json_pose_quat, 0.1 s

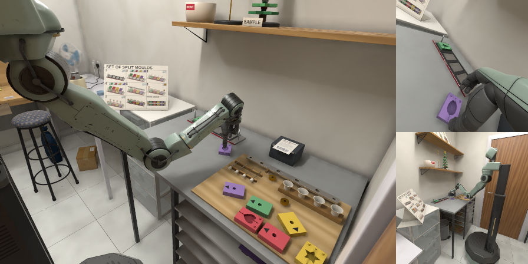R 713 -140 70, 2 0 -100, 87 49 2, 79, tips 19 7 149, 31 105 150, 8 105 150, -13 48 80. Base. Camera -36 -655 594, 64 60 -48, 70 -71 3
{"arm": {"position": [0.713, -0.140, 0.070], "rotation": [0.006, 0.506, 0.862, 0.005], "gripper": 0.079, "thumb": [0.019, 0.007, 0.149], "index": [0.031, 0.105, 0.150], "middle": [0.008, 0.105, 0.150], "ring": [-0.013, 0.048, 0.080]}, "base": [0.000, 0.000, 0.000]}

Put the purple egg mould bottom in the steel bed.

{"arm": {"position": [0.712, -0.139, 0.067], "rotation": [0.004, 0.500, 0.866, 0.007], "thumb": [0.020, 0.007, 0.149]}}
